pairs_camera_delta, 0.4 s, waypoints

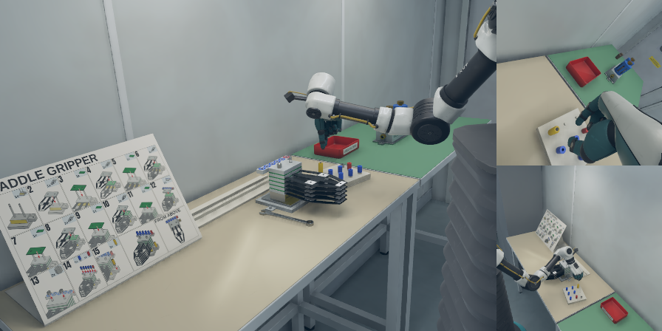R 246 -72 1419, 7 95 31, 34 -31 89, 11, tips 15 28 124, 15 66 125, 6 43 74, -9 40 66, -22 39 59. Base. Camera 1394, -7 -94 -33

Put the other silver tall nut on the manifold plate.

position x=+60 y=+12 z=+58 rotation rx=+3.6 ry=+31.1 rz=+10.4 grip=-1 thumb thumb_x=+0 thumb_y=+0 thumb_z=+0 index index_x=+0 index_y=+0 index_z=+0 middle middle_x=+0 middle_y=+1 middle_z=-1 ring ring_x=+0 ring_y=+0 ring_z=-1 little little_x=+0 little_y=+0 little_z=-1 | base forward=+0 left=+0 turn_left=+0.0
